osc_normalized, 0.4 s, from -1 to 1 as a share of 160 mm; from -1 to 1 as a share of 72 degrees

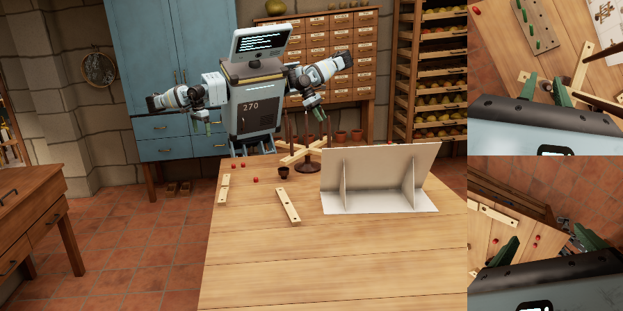R 313 -394 1027, 0 0 -100, -94 -34 0, 110. L 487 199 1034, 41 30 -86, 57 -82 -1, 32. Base. Camera 2060 -695 1567, -90 23 -36, 29 95 -11

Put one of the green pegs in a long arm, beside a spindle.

[0.000, 0.000, 0.000, 0.000, 0.000, 0.000, -1.00, -0.026, -0.019, 0.106, 0.000, 0.000, 0.000, 0.39, 0.000, 0.000, 0.000]
